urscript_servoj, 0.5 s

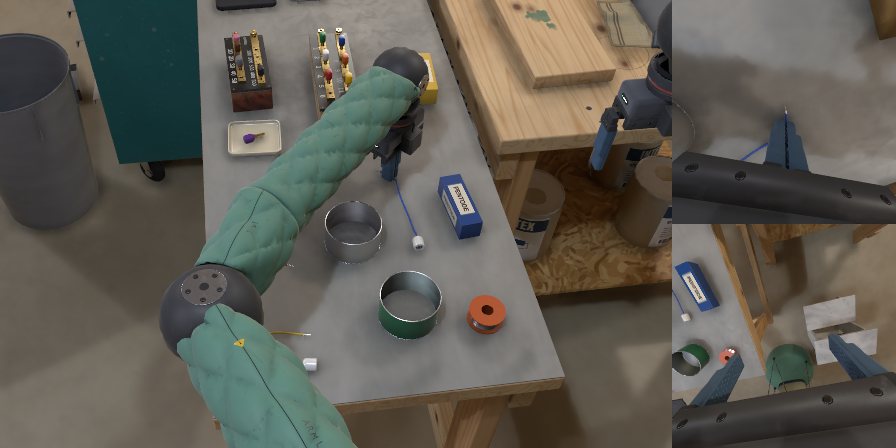R joints 83 34 -61 102 89 -115 67, 761 -115 231, 0 0 -100, 0 -100 0, 110. L joints 86 29 -87 70 86 -89 85, 975 180 14, 0 0 -100, 70 -71 0, 1. Torso joints 581. Camera 78 413 970, 64 -10 -77, -14 -99 2
servoj([1.4536, 0.5887, -1.0708, 1.7876, 1.5544, -2.0133, 1.1678]) # right
rq_move(0) # right
servoj([1.5012, 0.5124, -1.5180, 1.2204, 1.4993, -1.5599, 1.4887]) # left
rq_move(252) # left
set_torso([0.581])

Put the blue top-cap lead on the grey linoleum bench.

servoj([1.4530, 0.5891, -1.0710, 1.7885, 1.5540, -2.0128, 1.1679]) # right
servoj([1.5070, 0.5129, -1.5143, 1.2217, 1.5025, -1.5692, 1.4892]) # left
rq_move(199) # left
